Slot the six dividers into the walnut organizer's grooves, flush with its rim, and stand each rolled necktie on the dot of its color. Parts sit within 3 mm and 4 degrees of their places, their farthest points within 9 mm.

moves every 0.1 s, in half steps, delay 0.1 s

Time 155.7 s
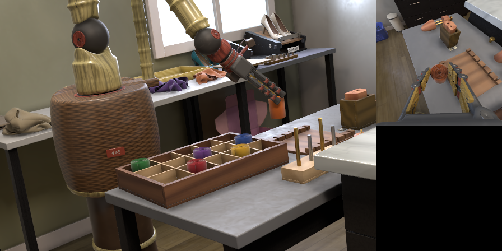C514 R557590701568571517524500403051e456458723

R409482431500520500500
R409484431499518502500
R411486433499518502500
R411488433500520503500
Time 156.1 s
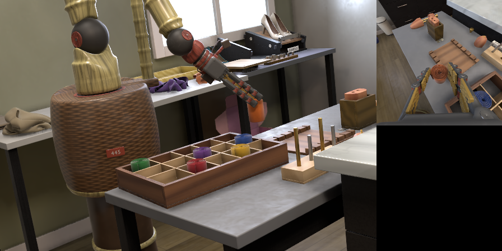C514 R539587686570571507510500401051e444453723

R411490433500520503500
R410490430499520502500
R410494430500520500500
R412500434500520500500
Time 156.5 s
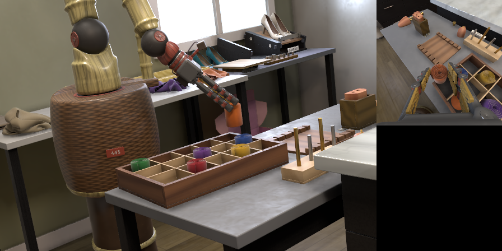C514 R520585672570572498496500400051e435450722

R421504438499518502500
R436510452499514502500
R453516466499510502500
R474518482
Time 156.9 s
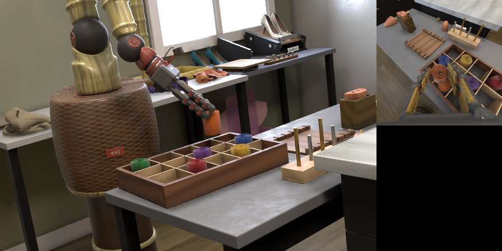C514 R504586659569571489484500401051e429450719

R488514493
R496506499500502500500
hold
R497496500
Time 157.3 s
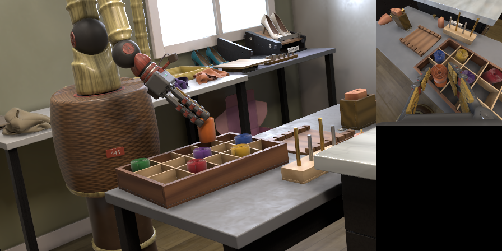C514 R501590656569572487482500402051e429452717

hold
Re494514518
hold
hold
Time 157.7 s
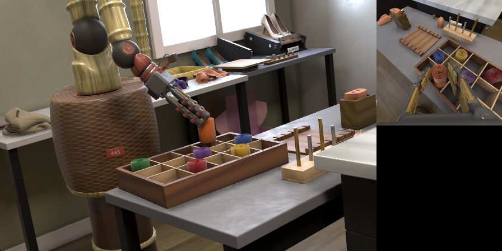C514 R501590656569572487481500402051e429453717

hold
hold
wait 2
R496502502
R497510500
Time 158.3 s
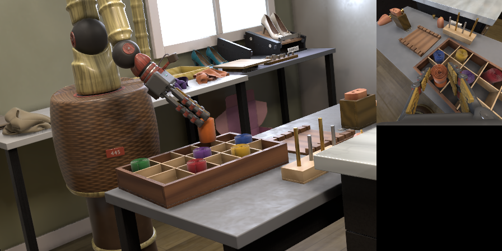C514 R501590656568572487481500402051e429453718

R499524502
R499536502
R499542502
R497540500
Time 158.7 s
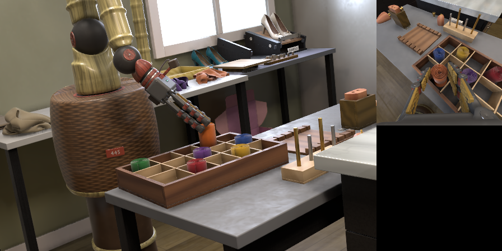C514 R501595656569572487482500402051e430457715

R496534502
R496526502
R499514502
R499504502499500502514
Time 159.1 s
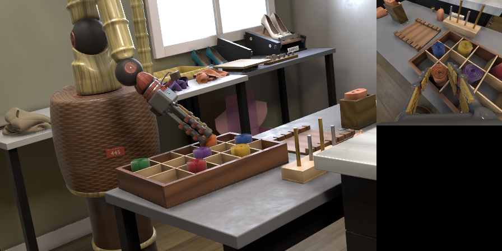C514 R501603656569572487482500402051e431463712

Re497512508
R496498502500500500500
hold
hold
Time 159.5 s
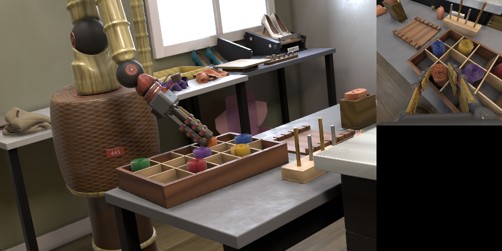C514 R501604656568572487482500402052e431464712

R499496502
R499496502
hold
hold
R497484500e499496504
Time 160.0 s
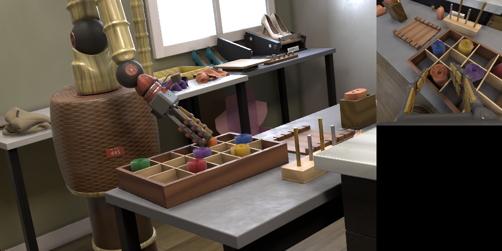C514 R501604656568572487482500402065e431464712

R496470502e493486512
R493448499
R488428499500500500540
R484408495500500500540
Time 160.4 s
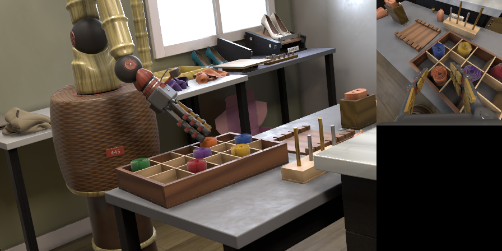C514 R500599656568572487482500402065e430460715

R477400494500500500540
R472406493500498500540
R475418493501498498540
R481442495503500500540
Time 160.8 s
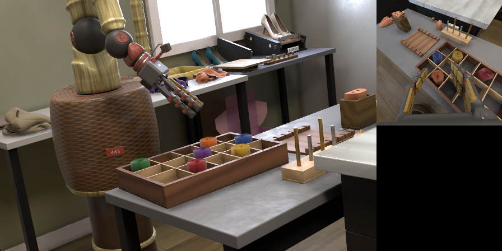C514 R496580655568572486481499402072e425447723

R488462496502500501540
R494480498500498500540
R497492500500498500535
hold
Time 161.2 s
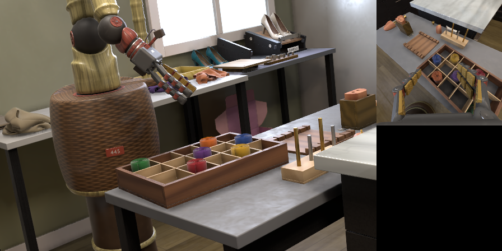C514 R493571654568572487482500402106e422442727

hold
hold
hold
hold
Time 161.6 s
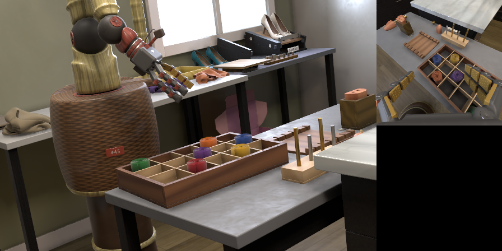C514 R493571654568572488482500402132e422442727

hold
hold
hold
hold
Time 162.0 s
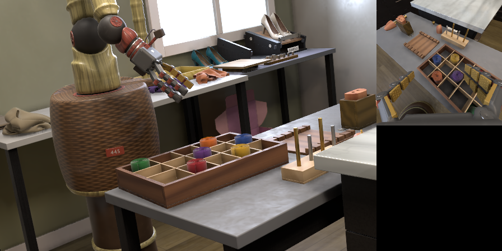C514 R493571654568572488482500402132e422442727

hold
hold
hold
hold
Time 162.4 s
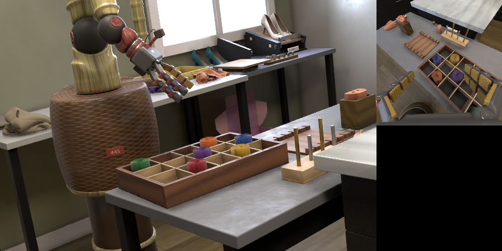C514 R493571654568572488482500402132e422442727

done
